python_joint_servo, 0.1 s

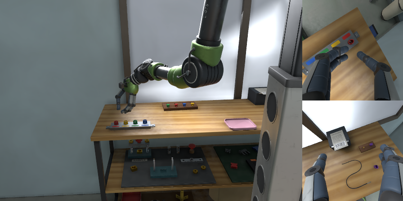R joints 2 -3 106 43 -64 70, 605 -174 203, 71 -6 -71, -9 -100 0, 126, tips 0 -75 146, 12 74 147, -12 74 147. L joints 40 5 82 -47 -49 -146, 374 626 84, -23 36 -90, 47 85 22, 20, tips 0 19 145, 12 -18 147, -12 -18 147. Torso joints 736. Base. Camera -615 285 494, 92 18 -34, 18 -98 -3
right.servo_j([0.030, -0.053, 1.848, 0.752, -1.109, 1.230])
right.gripper.move(0.126)
right.move_thumb(0.000, -0.075, 0.146)
right.move_index(0.012, 0.074, 0.147)
right.move_middle(-0.012, 0.074, 0.147)
left.servo_j([0.703, 0.080, 1.437, -0.817, -0.849, -2.542])
left.gripper.move(0.020)
left.move_thumb(0.000, 0.019, 0.145)
left.move_index(0.012, -0.018, 0.147)
left.move_middle(-0.012, -0.018, 0.147)
torso.move(0.736)
base.move(0.000, 0.000, 0.000)

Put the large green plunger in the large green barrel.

right.servo_j([0.030, -0.052, 1.847, 0.752, -1.109, 1.229])
left.servo_j([0.577, 0.167, 1.405, -0.798, -1.099, -2.359])
left.gripper.move(0.021)
left.move_middle(-0.012, -0.019, 0.147)
